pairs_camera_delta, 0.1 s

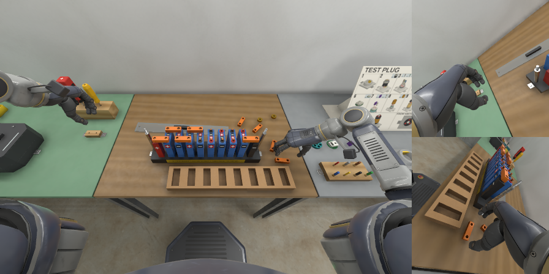R 339 67 633, 0 58 81, -99 -13 9, 74, tips 15 2 125, 24 91 126, 6 91 125, -10 40 66, -22 39 60. L -382 -68 497, 0 58 81, 0 81 -58, 29, tips 14 -25 124, 24 -69 125, 6 -69 125, -10 -40 66, -21 -39 60. Base. Head 0 54. Camera 627, 0 -58 -81

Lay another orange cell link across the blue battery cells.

R: position x=+0 y=+12 z=+17 rotation rx=+0.4 ry=-1.4 rz=-2.7 thumb thumb_x=+0 thumb_y=+0 thumb_z=+0 index index_x=+0 index_y=+0 index_z=+0 middle middle_x=+0 middle_y=+0 middle_z=+0 ring ring_x=+0 ring_y=+0 ring_z=+0 little little_x=+0 little_y=+0 little_z=+0 | L: position x=+0 y=+0 z=+0 grip=+1 thumb thumb_x=+0 thumb_y=+1 thumb_z=+0 index index_x=+0 index_y=+0 index_z=+0 middle middle_x=+0 middle_y=+0 middle_z=+0 ring ring_x=+0 ring_y=+0 ring_z=+0 little little_x=+0 little_y=+0 little_z=+0 | base forward=+0 left=+0 turn_left=+0.0
